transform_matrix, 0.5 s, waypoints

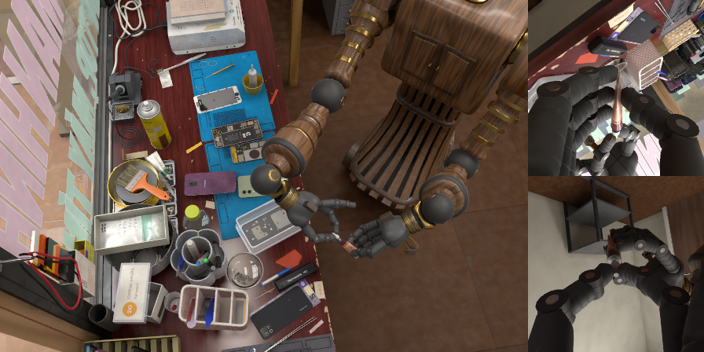R 712 32 161, -13 81 -57, -99 -12 7, 2, tips 0 -11 145, 23 89 140, 0 9 146, -23 87 140. L 697 103 118, 71 -48 -51, 70 42 57, 2, tips 0 12 144, 23 -7 146, 0 -8 147, -23 -9 147. Camera 1149 169 1317, -36 -29 -89, -60 80 -2
right matrix: 0.011 -0.991 -0.135 0.712 -0.573 -0.117 0.811 0.032 -0.819 0.068 -0.569 0.161; gripper: 0.002; thumb: 0.000 -0.011 0.145; index: 0.023 0.089 0.140; middle: 0.000 0.009 0.146; ring: -0.023 0.087 0.140
left matrix: 0.062 0.703 0.709 0.697 0.768 0.420 -0.483 0.103 -0.637 0.575 -0.514 0.118; gripper: 0.002; thumb: 0.000 0.012 0.144; index: 0.023 -0.007 0.146; middle: 0.000 -0.008 0.147; ring: -0.023 -0.009 0.147

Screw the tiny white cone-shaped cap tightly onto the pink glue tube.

right matrix: 0.005 -0.992 -0.126 0.713 -0.573 -0.106 0.813 0.037 -0.819 0.068 -0.569 0.159; gripper: 0.000; thumb: 0.000 -0.008 0.144; index: 0.023 0.094 0.136; middle: 0.000 0.004 0.144; ring: -0.023 0.088 0.140
left matrix: 0.059 0.701 0.711 0.698 0.769 0.422 -0.481 0.104 -0.637 0.575 -0.514 0.119; gripper: 0.000; thumb: 0.000 0.005 0.141; index: 0.023 -0.003 0.145; middle: 0.000 -0.004 0.145; ring: -0.023 -0.004 0.145
